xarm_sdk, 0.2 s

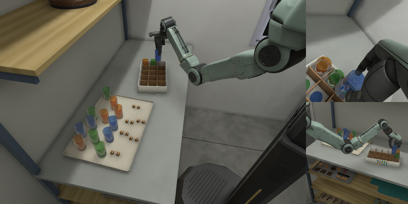R 785 -200 182, 1 -1 -100, 83 -56 1, 26, tips 20 25 149, 19 86 150, 8 54 76, -13 52 68. Base. Camera -2 673 817, 50 -52 -69, -72 -70 1
arm.set_servo_cartesian([785.2, -200.3, 181.8, 179.3, 0.1, 55.7])
arm.set_gripper_position(193)
arm.move_thumb(19.8, 24.8, 148.5)
arm.move_index(19.5, 85.8, 150.0)
arm.move_middle(8.1, 54.3, 75.7)
arm.move_ring(-13.3, 51.8, 67.7)
base.move(0.0, 0.0, 0.0)

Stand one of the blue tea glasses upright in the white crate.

arm.set_servo_cartesian([786.5, -234.6, 173.2, 178.8, 0.1, 53.3])
arm.set_gripper_position(82)
arm.move_thumb(20.0, 37.7, 146.4)
arm.move_index(21.6, 72.8, 147.8)
arm.move_middle(8.1, 53.9, 76.0)
arm.move_ring(-13.3, 51.9, 67.7)
base.move(-0.1, 0.0, 0.0)
